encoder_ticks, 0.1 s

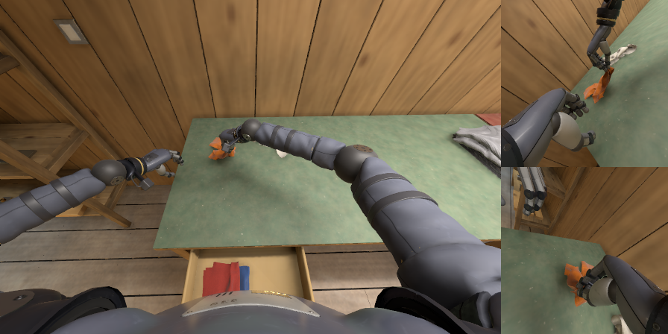R joints 70 8 -86 66 60 -39 16, 638 100 915, 9 10 -99, 67 73 14, 0, tips 15 41 125, 22 50 126, 5 50 125, -12 47 122, -27 49 109. L joints 28 74 -49 112 56 -23 16, 524 292 933, 27 -15 -95, -84 45 -31, 37, tips 14 -21 124, 21 -72 126, 4 -73 125, -13 -72 122, -27 -75 109. Torso joints 748. Base. Head 0 52. Camera 125 0 1452, 62 0 -79, 0 -100 0
2845,2145,1074,2795,2730,1602,2231,0,15,41,125,22,50,126,5,50,125,-12,47,122,-27,49,109,2372,2886,1486,3320,2685,1782,2225,37,14,-21,124,21,-72,126,4,-73,125,-13,-72,122,-27,-75,109,748,0,0,2048,2048,2639

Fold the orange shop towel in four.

2859,2165,1066,2836,2709,1604,2276,0,20,76,106,18,30,116,5,41,120,-12,47,122,-27,49,109,2371,2885,1486,3319,2684,1783,2224,37,14,-20,124,21,-73,126,4,-73,125,-13,-73,122,-27,-75,109,749,0,0,2048,2048,2639
